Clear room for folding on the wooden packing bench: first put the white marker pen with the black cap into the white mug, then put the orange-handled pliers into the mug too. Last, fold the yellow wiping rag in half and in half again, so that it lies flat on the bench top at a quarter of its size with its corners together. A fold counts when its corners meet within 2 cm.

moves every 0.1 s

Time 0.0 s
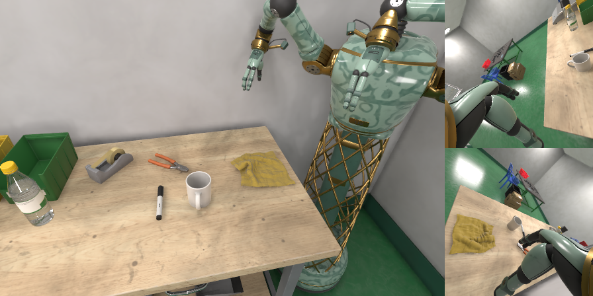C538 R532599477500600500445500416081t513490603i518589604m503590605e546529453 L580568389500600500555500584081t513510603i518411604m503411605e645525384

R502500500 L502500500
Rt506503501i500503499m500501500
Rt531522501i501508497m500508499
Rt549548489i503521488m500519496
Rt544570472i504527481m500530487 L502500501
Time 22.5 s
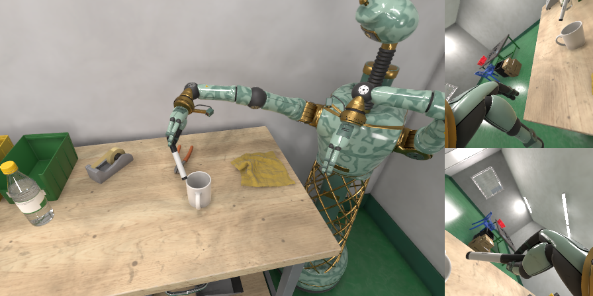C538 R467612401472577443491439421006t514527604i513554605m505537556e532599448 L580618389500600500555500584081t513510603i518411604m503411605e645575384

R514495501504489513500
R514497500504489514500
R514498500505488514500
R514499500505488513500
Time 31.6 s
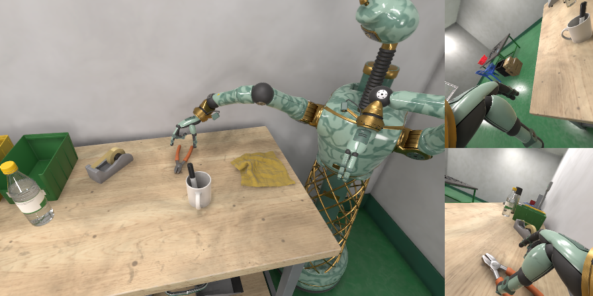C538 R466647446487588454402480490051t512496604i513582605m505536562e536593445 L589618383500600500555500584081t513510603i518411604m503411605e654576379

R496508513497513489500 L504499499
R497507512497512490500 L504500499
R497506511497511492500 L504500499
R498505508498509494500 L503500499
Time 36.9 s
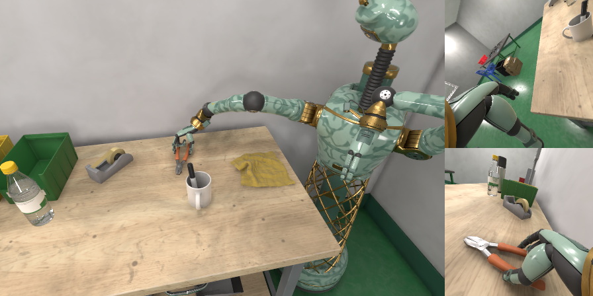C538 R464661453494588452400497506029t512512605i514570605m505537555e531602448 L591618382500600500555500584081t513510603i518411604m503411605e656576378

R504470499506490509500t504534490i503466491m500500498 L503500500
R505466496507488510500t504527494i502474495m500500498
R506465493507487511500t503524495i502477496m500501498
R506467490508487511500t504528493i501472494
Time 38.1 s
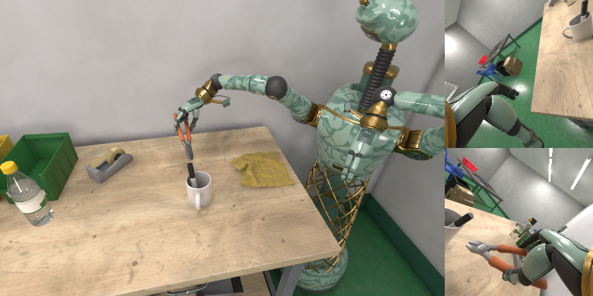C538 R470622437471592475426462445029t513512605i513570605m505537552e546585439 L591618382500600500555500584081t513510603i518411604m503411605e656576378

R508473484507487510500
R509475484508487511500
R509477484508487511500
R509479484507488511500
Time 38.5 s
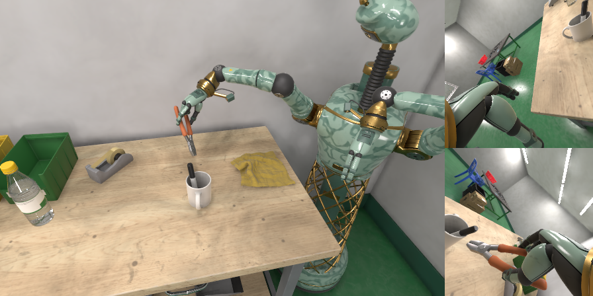C538 R473612430461590480445459428029t514512605i513570605m505537552e550582437 L591618382500600500555500584081t513510603i518411604m503411605e656576378

R510481483507487511500
R510483484507487510500e503501494
R509485484507487510500
R509488483508487511500
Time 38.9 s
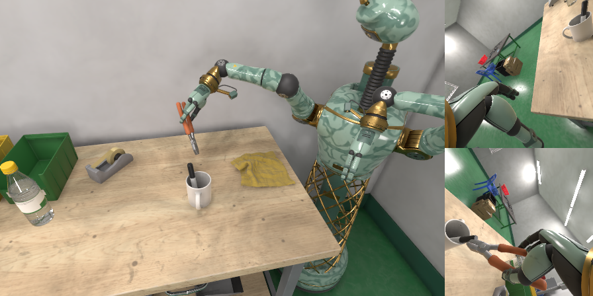C538 R476605423451585481467461414029t514512605i513570605m505537552e553582435 L591618382500600500555500584081t513510603i518411604m503411605e656576378

R510490483508487511500
R510491483507487511500
R510492482507488511500
R510495482508488510500
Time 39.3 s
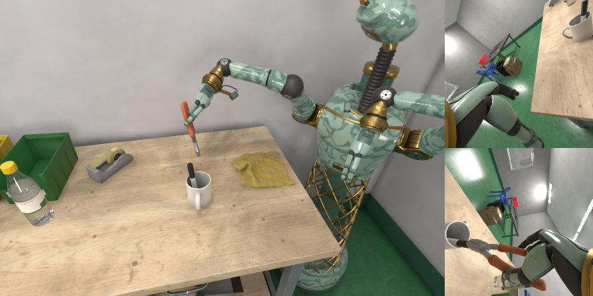C538 R479601415441578481490469406029t514512605i513570605m505537552e556581433 L591618382500600500555500584081t513510603i518411604m503411605e656576378

R510497482508487510500
R510498483507487511500
R510499483507487511500
R510499482508487510500
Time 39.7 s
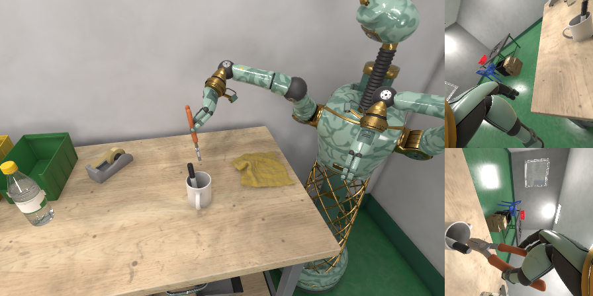C538 R482601407433570477513480403029t515512605i513570605m505537552e558582430 L591618382500600500555500584081t513510603i518411604m503411605e656576378

R511499482508487510500
R510500483507487511500
R510499483507487511500
R510499483507488510500
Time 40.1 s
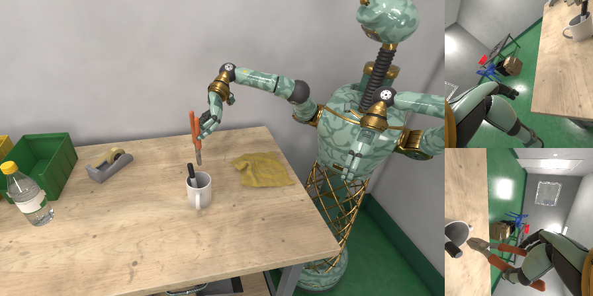C538 R486600398427562471534495406029t515512605i513570605m505537552e560583428 L591618382500600500555500584081t513510603i518411604m503411605e656576378

R509499485507489509500
R507499488505491507500
R506499492504494505500
R504499496502496504500
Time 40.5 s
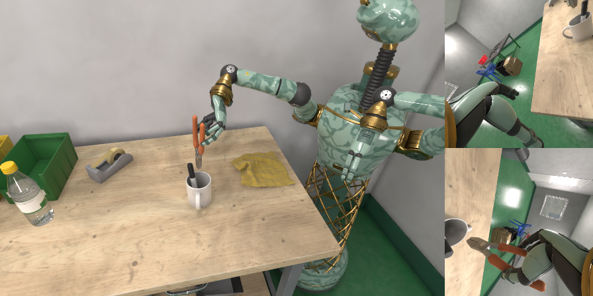C538 R488600393425558467544506411029t515512605i513570605m505537552e560584426 L591618382500600500555500584081t513510603i518411604m503411605e656576378

R503499499t502543482
hold
hold
hold
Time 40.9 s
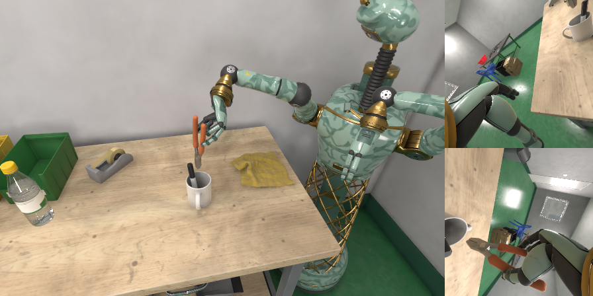C538 R488600393425557466545507411029t514512605i513570605m505537552e561584426 L591618382500600500555500584081t513510603i518411604m503411605e656576378

hold
R502500502
hold
hold
hold
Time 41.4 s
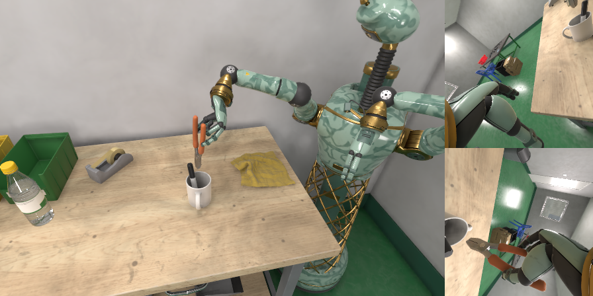C538 R488600393425557466545506411029t514512605i513570605m505537552e561584426 L591618382500600500555500584081t513510603i518411604m503411605e656576378

R503507500503500497500
R503516501505500494500
R502524502505500494500
R502530502503500495500
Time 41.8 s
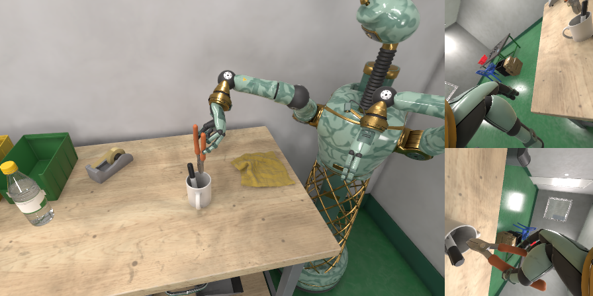C538 R488609394430564470546508411029t514512605i513570605m505537552e559586425 L591618382500600500555500584081t513510603i518411604m503411605e656576378

R503532502
R504532502
R504530503501500500500
R504526503
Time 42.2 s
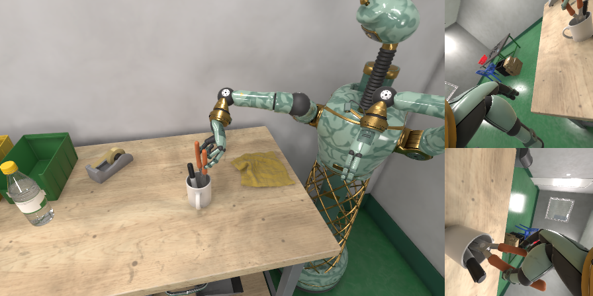C538 R489623394431566470546509412029t514512605i513570605m505537552e560590421 L591618382500600500555500584081t513510603i518411604m503411605e656576378

R503524503
R502523503
R503521503e497513494
R503517503
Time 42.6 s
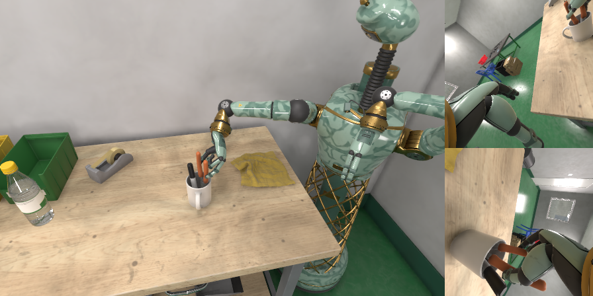C538 R489633395431566470546509412029t514512605i513570605m505537552e560594419 L591618382500600500555500584081t513510603i518411604m503411605e656576379

R503509502
R502502501
hold
hold
Rt501534490i504466491
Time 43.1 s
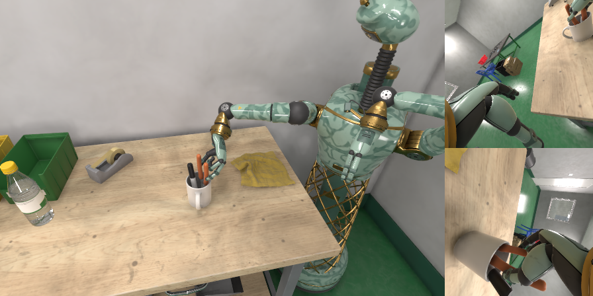C538 R489635396431566471546509412029t514512605i513570605m505537552e559596418 L591618382500600500555500584081t513510603i518411604m503411605e656576379

Rt500512498i501488499
Rt500499500i499501500
Rt501498500i498502500
Rt501497500i499503500
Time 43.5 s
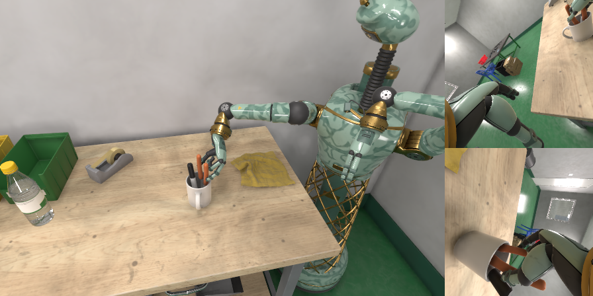C538 R489635396431566471546509412033t514510605i513572605m505537552e559596418 L591618382500600500555500584081t513510603i518411604m503411605e656576379

Rt500497500i500503500
Rt499486499i499512500m500499504
Rt499489500m500500506
Rt499493500i500506500m500501506
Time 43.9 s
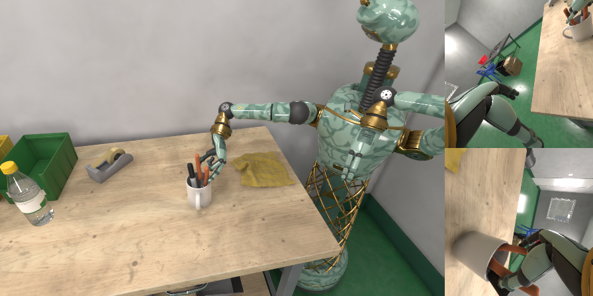C538 R489634396431566470546509412048t514500604i512583606m505537555e559596418 L591618382500600500555500584081t513510603i518411604m503411605e656576379

Rt499500500i500498500m500500505
Ri500496500m500499505
Rt499507501i500495501
Rt501524500i501479502m500500501
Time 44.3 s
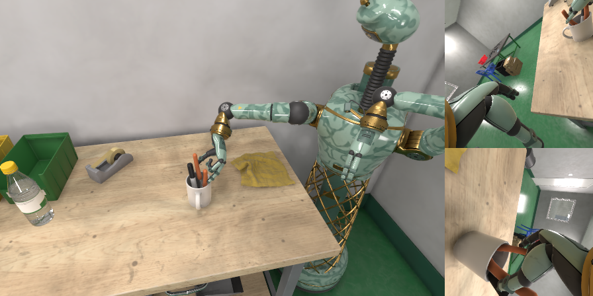C538 R489634396431566471546509412047t513499605i512581606m505536561e559596418 L591618382500600500555500584081t513510603i518411604m503411605e656576379

Rt502539495i502463499m500500497
Rt502533495m500500497
Rt502524494i502477496m500500497
Rt499492501i499509499m500500502
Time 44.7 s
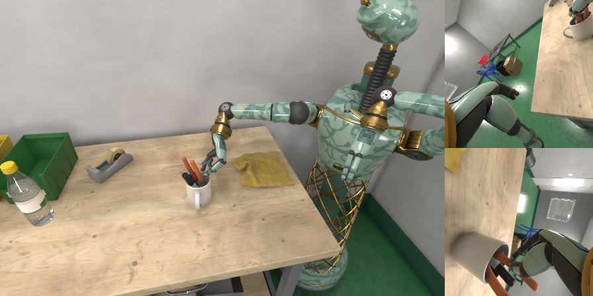C538 R489634396431566471546509412000t514534601i514547605m505536559e559596418 L591618382500600500555500584081t513510603i518411604m503411605e656576379

Rt498478503i498519500m500500502
Rt498470504i498526501
Rt499475501i499521500m500500502
Ri500514500
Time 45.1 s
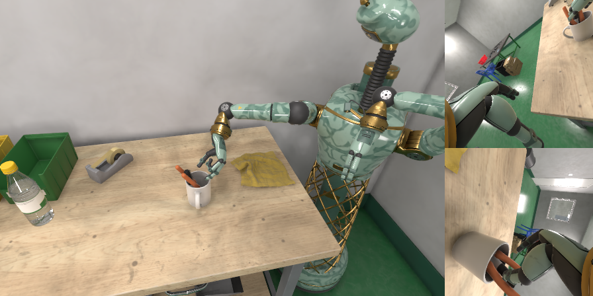C538 R489634396431566471546509412033t512508605i512572606m505536561e559596418 L591618382500600500555500584081t513510603i518411604m503411605e656576379

R503496501
R507487503
R512477505
R518466507
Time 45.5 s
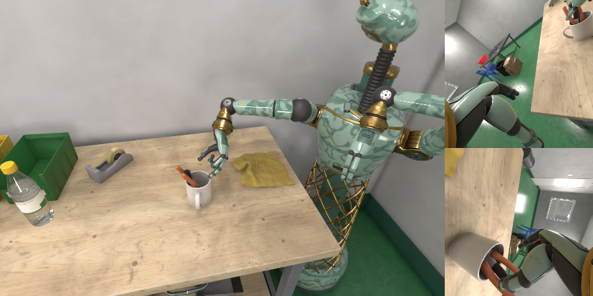C538 R491629397431566471546509412044t512500604i513578606m505536562e562593419 L591618382500600500555500584081t513510603i518411604m503411605e656576379

R520460508
R520462509
R517468508
R513476505
